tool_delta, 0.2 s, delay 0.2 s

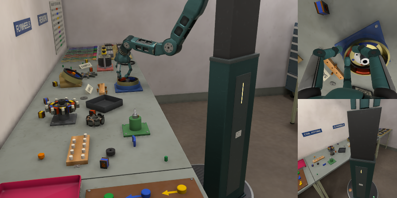R -178 471 1739, -9 99 12, 62 15 -77, 30, tips 0 -24 153, 20 11 152, -20 12 152. Base. Camera 1321, -1 34 94, 100 2 0

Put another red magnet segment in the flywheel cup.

R496503493499500499499t500500500i499500500m499500501 B500500500
